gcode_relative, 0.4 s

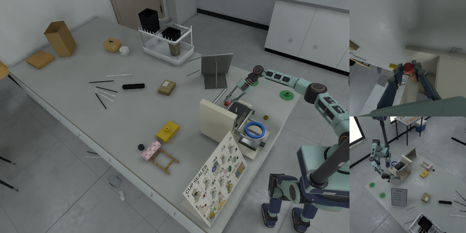R 498 511 100, -40 65 -64, -43 -75 -50, 31. Base. Camera -527 616 1243, 60 18 -78, 14 -98 -11

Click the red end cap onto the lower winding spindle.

G91 G1 X-14.0 Y8.9 Z-2.3 A0.1 B0.3 C0.0 S16.1
